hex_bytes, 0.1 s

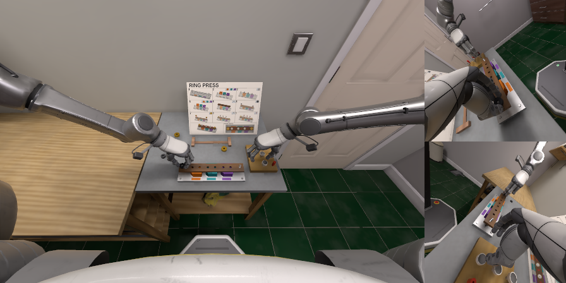R 210 515 341, -1 100 0, -100 -1 -1, 50, tips 13 18 134, 25 84 136, 7 84 135, -11 43 71. L -130 528 315, -1 100 -1, -100 -1 0, 16, tips 16 -33 135, 26 -65 136, 7 -66 135, -11 -44 67. Base. Head 0 50. Camera 607, 0 77 64, 100 0 0

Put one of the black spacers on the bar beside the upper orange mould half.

80080080080080080084E8008008008008008008008008008008008008007F9816800800800FC9800800800800800800800800800800800800800800800800800
